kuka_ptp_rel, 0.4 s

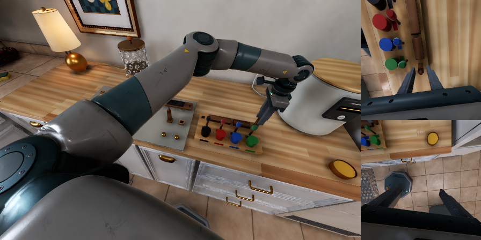R joints 158 78 -130 129 -63 103 -130, 370 -426 1226, 0 0 -100, 0 -100 0, 128. L joints 95 -2 -103 64 -80 80 -11, 676 -93 1013, 0 0 -100, 97 25 0, 38. Torso joints 782. Base. Head 30 50. Camera 123 35 1503, 56 32 -77, 50 -87 0

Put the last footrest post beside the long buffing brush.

R: PTP_REL {A1 -0.04, A2 -0.14, A3 0.01, A4 0.00, A5 0.05, A6 -0.09, A7 0.06}
L: PTP_REL {A1 3.53, A2 5.14, A3 1.48, A4 7.43, A5 1.35, A6 1.91, A7 2.12}
